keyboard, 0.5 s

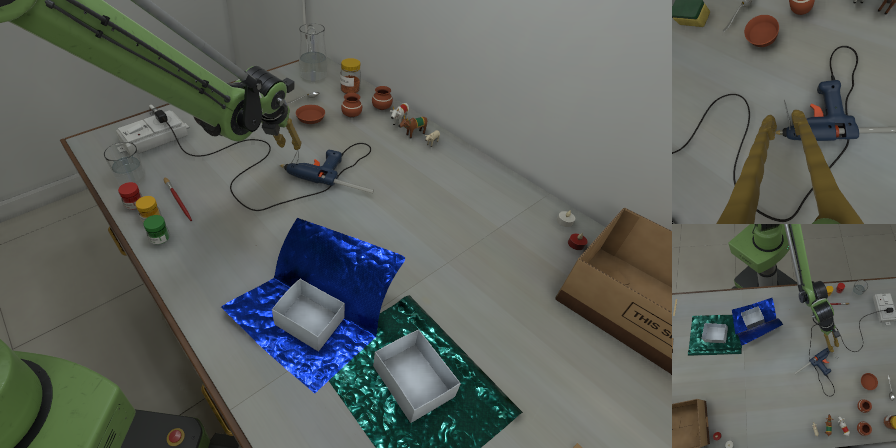R -119 705 994, 12 86 50, 97 1 -25, 25. Camera 800, 0 71 70, 100 0 0

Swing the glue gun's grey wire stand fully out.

> d14 f59 w44 i1 q1
